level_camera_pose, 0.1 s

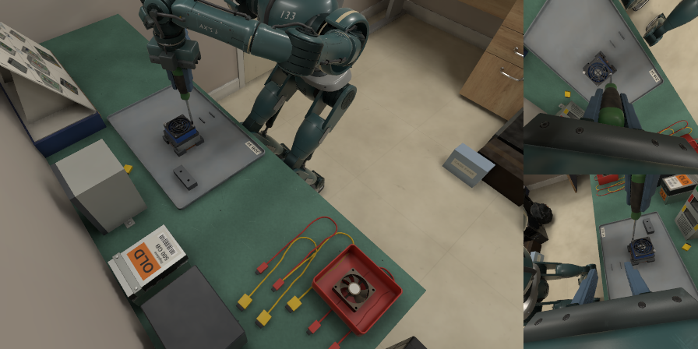R -243 547 845, 46 71 -54, -76 -1 -65, 48. L -210 551 673, -1 100 0, 97 1 -24, 29. Base. Camera 778, -1 82 58, 100 1 0
R439637461546571446424499435048 L447638418499600500597501476029 B500500500

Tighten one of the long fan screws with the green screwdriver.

L448638418499600500596501527000
